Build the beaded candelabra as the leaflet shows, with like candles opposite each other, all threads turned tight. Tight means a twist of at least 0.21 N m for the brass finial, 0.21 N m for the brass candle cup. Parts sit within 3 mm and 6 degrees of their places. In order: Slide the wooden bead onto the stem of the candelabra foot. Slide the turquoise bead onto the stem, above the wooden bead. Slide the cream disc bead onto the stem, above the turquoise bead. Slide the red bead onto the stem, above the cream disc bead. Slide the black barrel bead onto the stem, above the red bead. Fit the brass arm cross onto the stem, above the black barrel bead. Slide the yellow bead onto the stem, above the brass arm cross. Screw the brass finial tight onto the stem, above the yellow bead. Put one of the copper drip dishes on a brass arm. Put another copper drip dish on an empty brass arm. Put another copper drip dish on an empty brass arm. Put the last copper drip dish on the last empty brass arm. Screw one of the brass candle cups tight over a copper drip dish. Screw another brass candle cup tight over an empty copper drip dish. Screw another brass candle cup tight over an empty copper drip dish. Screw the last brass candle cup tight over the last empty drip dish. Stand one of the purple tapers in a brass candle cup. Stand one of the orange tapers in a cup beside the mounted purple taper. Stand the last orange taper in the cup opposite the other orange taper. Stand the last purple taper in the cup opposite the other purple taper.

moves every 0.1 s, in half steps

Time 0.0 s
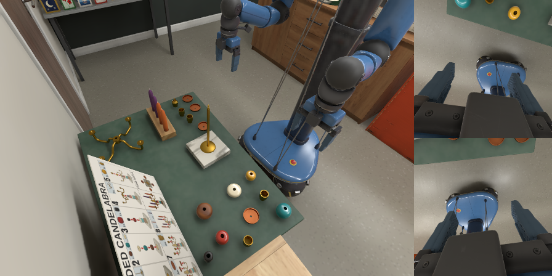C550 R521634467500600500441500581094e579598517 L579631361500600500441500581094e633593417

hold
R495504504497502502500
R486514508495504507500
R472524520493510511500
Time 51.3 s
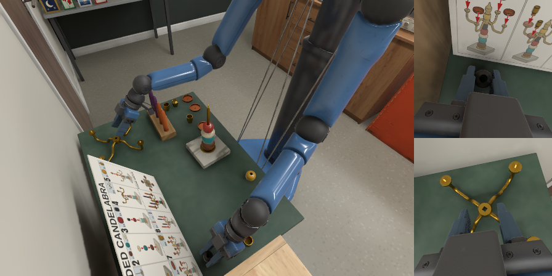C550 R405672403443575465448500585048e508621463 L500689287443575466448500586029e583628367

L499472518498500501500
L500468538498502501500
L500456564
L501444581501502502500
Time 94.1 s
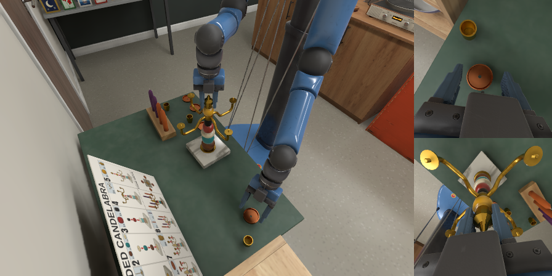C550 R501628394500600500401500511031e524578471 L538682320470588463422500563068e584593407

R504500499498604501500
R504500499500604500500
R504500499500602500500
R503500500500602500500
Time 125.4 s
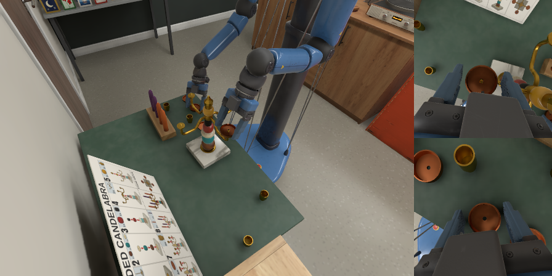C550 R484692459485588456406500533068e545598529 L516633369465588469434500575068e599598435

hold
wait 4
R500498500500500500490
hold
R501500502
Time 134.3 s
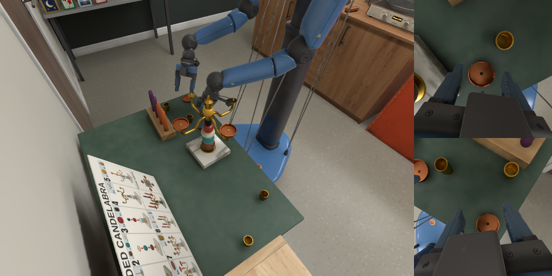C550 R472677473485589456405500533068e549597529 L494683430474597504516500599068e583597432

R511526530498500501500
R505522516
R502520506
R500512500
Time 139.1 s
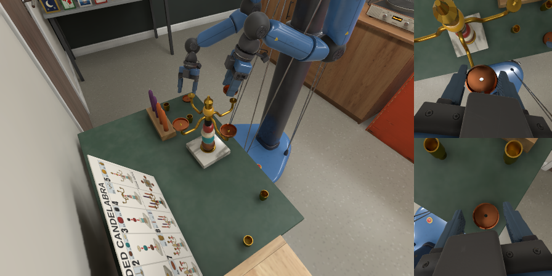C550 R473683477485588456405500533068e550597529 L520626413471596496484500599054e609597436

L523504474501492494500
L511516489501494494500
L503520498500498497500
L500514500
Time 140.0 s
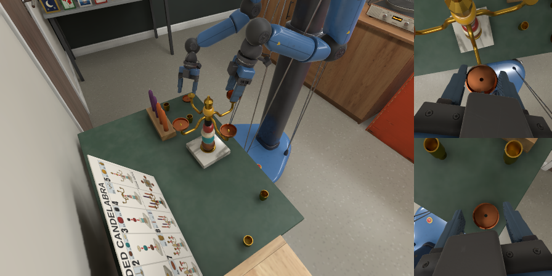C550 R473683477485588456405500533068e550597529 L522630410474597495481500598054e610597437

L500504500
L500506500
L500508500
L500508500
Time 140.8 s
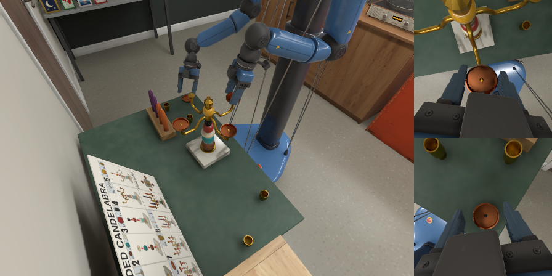C550 R473683477485588456405500533068e550597529 L522633410474597495481500598054e611596438

L500506500
hold
L500500500
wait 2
R500510500 L500500500500500500515
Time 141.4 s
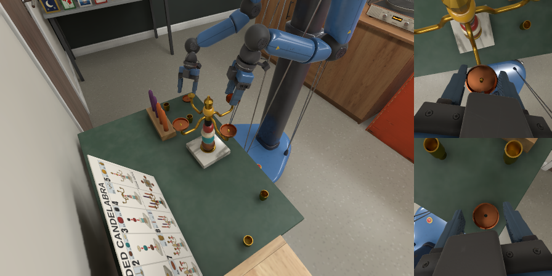C550 R473683477485588456405500533068e550597529 L522634410474597495481500598054e611596438

R500522500
R500532500
R500536500
R500528500
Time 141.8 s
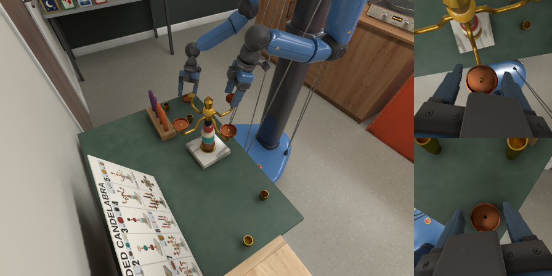C550 R473689477485588456406500533068e547597528 L522634410474597495481500598069e611596438

R500518500
hold
R500502500
hold
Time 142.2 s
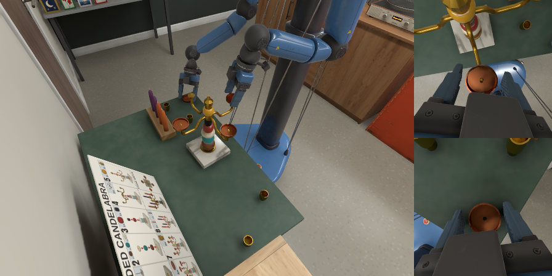C550 R473692477485588456406500533068e546598527 L522634410474597495481500598069e611596438

R500500500500498500479
hold
hold
hold
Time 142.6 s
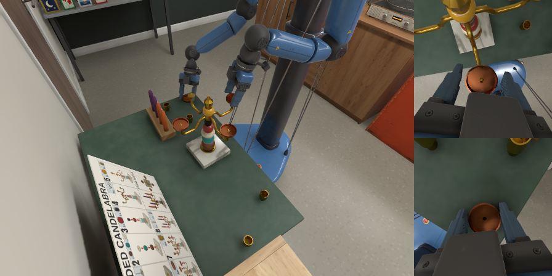C550 R473692477485588456405500532055e545598527 L522634410474597495481500598069e611596438

hold
hold
hold
R500500500500500500490
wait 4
R500490500 L508486497500494500500
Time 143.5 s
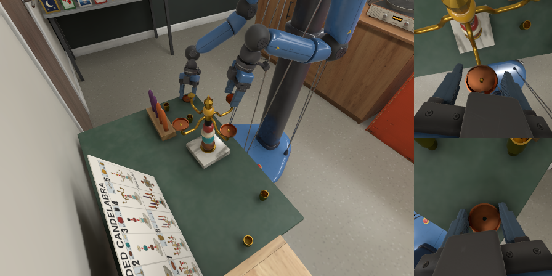C550 R473692477485588456405500532054e545598527 L522634410474597495480500598069e611596438

R502478496 L514472489500488500500
R506462482502500499500 L525464465500482500500
R511448466 L537466437498474501500
R516430452502500499500 L541482417498470501500
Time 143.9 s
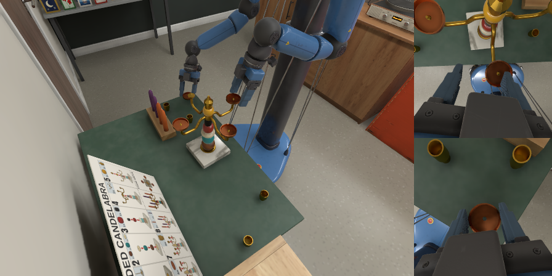C550 R475682472485589457405500532054e548597529 L528627400475596491465500594069e611596440

R517418444502500499500 L541504407500468500475
R516412439 L538524403502468499500
R514410440500500500500 L534536404500468497500
R512408442 L532546408501468494500
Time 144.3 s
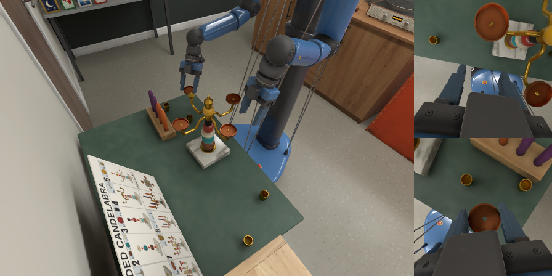C550 R478662459485589458405499533054e550597532 L536632380478597486444499583050e605597441

R511408440 L533554413502468493500
R513412439500500497500 L531560417502468493500
R512414434 L530566422505468493500
R510416429500500500500 L530572425507470492500
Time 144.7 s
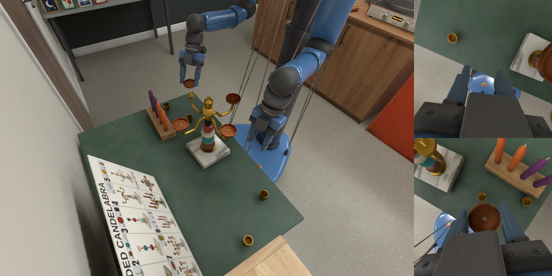C550 R480643445485590458406500533054e544598529 L543646362487598486426499567044e598598436

R509424421498500501500 L529574426508470491500
R510434413496500501500 L528576432509470493500
R510442410 L526578436511472491500
R510454413497498500500 L527580440511472491500
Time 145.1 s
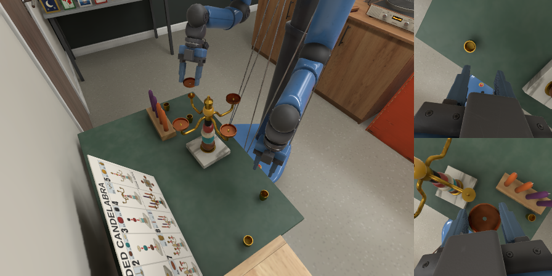C550 R483629426485589457406500533054e535597518 L549663347495600493413500549044e591597423

R509468421496498501500 L526580446512472493500
R508484443 L521574458511474494500
R505498465500500500500 L515564473508478497500
R503510485 L507546489504488499500
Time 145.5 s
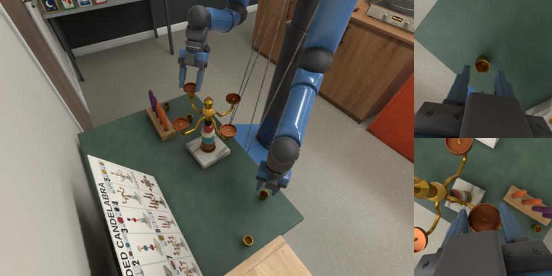C550 R484627415485588456405500532054e531596509 L553679339500600500406500533044e585594409

R502516499 L502528499
R501512504 L498512501
R500504503
hold
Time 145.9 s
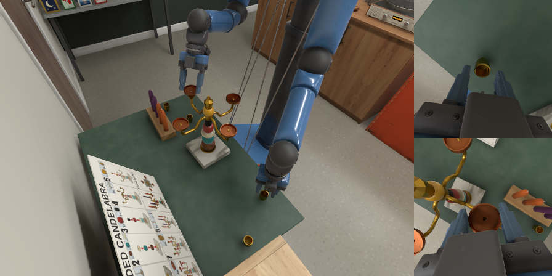C550 R484629415485588456405500532054e531596509 L553681339499600500405499532044e584593407

hold
hold
R500500500
R500504500
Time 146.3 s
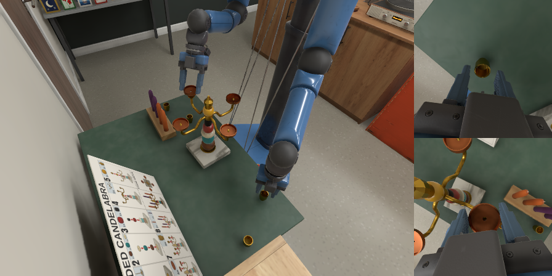C550 R484629415485588456405500532054e531596509 L553681339499600500405499532044e584593407

R500506500
R501508502
R501508502
R500508500
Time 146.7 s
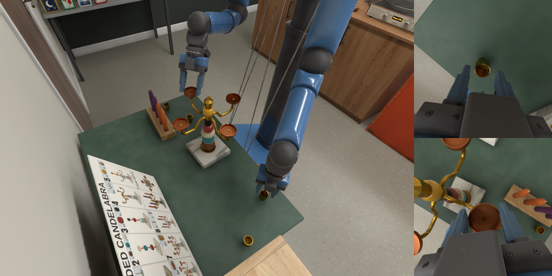C550 R484631415485588456405500532054e531596509 L553681339499600500405499533044e584593407

R500508500
R500508500
R500508500
R500508500
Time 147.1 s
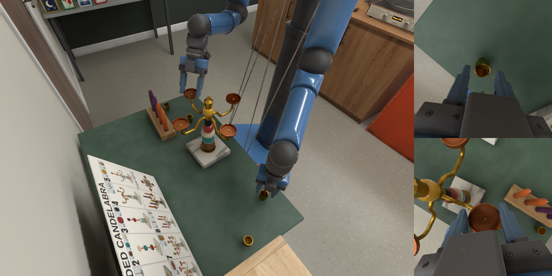C550 R484633415485588456405500532054e531596509 L553681339499600500405499533044e584593407

hold
hold
R500500500500500500514 L502510499
L502522499499500498500
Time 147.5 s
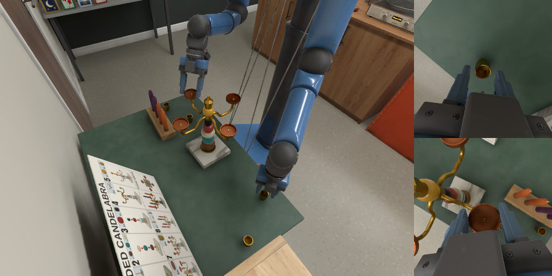C550 R484633415485588456405500532056e531596509 L553683339500600500405500532044e584593406

L502532499
L501536502
L500528500
R501500502 L500518500
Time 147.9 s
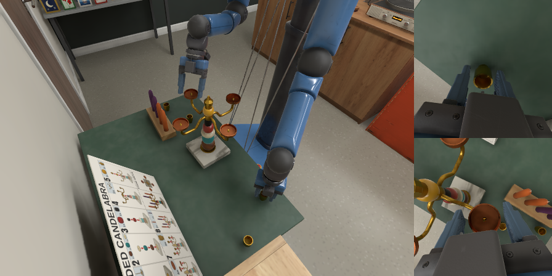C550 R484634415485588456405500532068e531596509 L553690339500600500405500532044e582592403

L500508500
hold
hold
L500500500502500499479
L500500500
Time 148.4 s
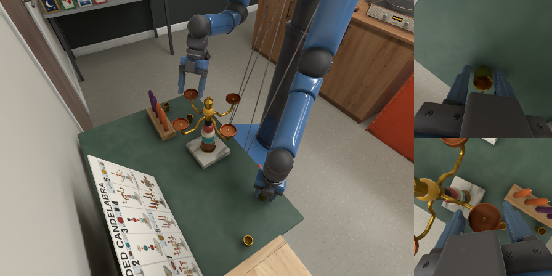C550 R484634415485588456405500532068e532596510 L553691339500600500405500532044e581591402

L500498500500500500500
hold
L501500502
hold
